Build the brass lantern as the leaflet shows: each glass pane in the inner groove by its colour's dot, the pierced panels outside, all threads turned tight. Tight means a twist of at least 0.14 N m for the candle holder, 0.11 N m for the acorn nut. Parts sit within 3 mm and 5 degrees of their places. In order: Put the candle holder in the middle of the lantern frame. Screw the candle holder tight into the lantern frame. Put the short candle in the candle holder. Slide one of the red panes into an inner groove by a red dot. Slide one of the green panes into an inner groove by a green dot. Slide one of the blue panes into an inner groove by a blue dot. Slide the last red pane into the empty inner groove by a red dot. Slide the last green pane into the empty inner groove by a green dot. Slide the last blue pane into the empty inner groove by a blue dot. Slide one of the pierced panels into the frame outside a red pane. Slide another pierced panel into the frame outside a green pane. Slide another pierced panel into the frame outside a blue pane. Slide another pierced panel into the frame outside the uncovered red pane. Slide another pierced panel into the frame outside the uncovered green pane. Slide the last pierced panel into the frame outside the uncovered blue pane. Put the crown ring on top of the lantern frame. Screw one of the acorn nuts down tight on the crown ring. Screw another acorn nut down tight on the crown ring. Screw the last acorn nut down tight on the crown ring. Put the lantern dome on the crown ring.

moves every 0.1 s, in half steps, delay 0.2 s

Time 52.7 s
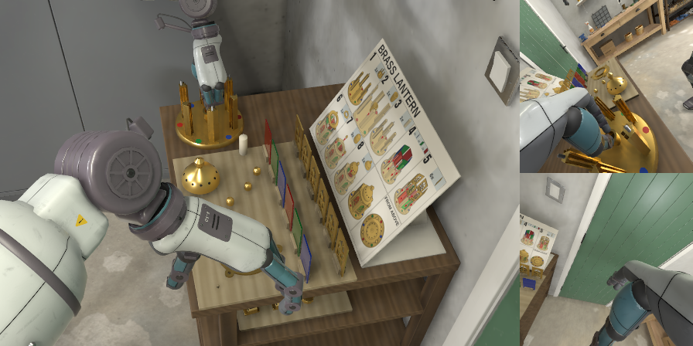C549 R493671352500600500599500486119t521486652i530630654m506630655e395632266 L476761533502600499480501598000t521455653i524428655m508450580e375664589

L498510500502606502500e598510444
L500510500503608504500e597504438
L500510500505608503500e591498437
L500508500504610501500e579492441
L498508502504606501500e566488450
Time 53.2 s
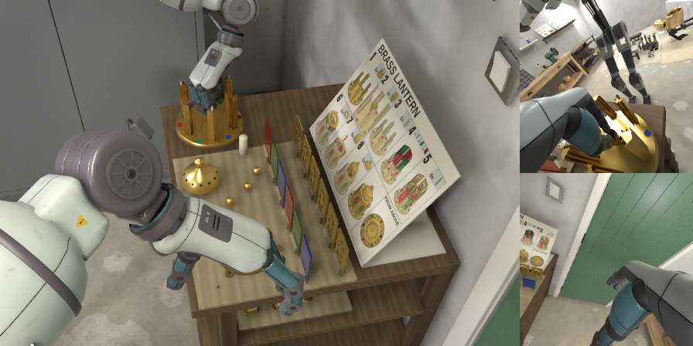C549 R493671352500600500599500486119t521486652i530630654m506630655e395632266 L475761532502600498577500564000t521455653i524428655m508450580e398666575

L498510502504588501500e548486461
L501508504504568501500e532488474
L501510504504552501500e521490482
L498510502502540500500e514492489
L500508502502522500500
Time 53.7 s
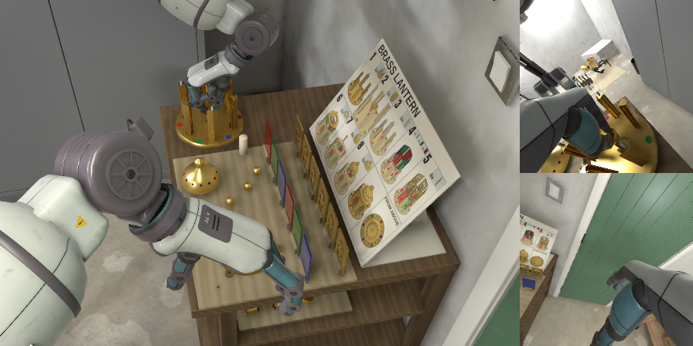C549 R493671352500600500599500486119t521486652i530630654m506630655e395632266 L475761532501600499600499505000t521455653i524428655m508450580e409662567

hold
hold
hold
L501498504500498500500
L501488504500496500500
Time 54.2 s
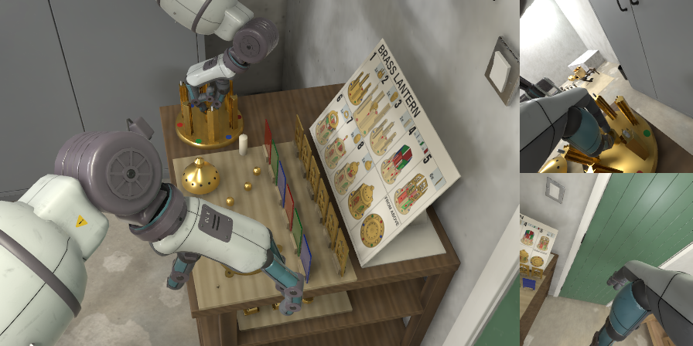C549 R493671352500600500599500486119t521486652i530630654m506630655e395632266 L475761532501600499600499495000t521455653i524428655m508450580e410661566

L500488502500488498500
L500496500500478498500
L498502500498462500500
L500502498498444500500e482512513
L500502500500422500500
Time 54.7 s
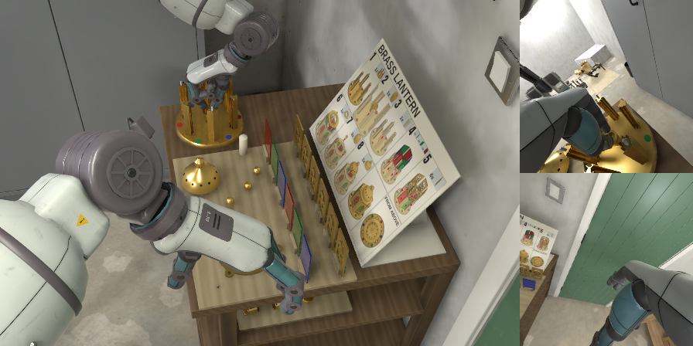C549 R493671352500600500599500486119t521486652i530630654m506630655e395632266 L475759533501600499599499513000t521455653i524428655m508450580e408662568

L502500502500402500500e450514539
L500502502498394500500
L500500502496392499500e419510557
L498500502497392496500
L498500502498392498500e403496558
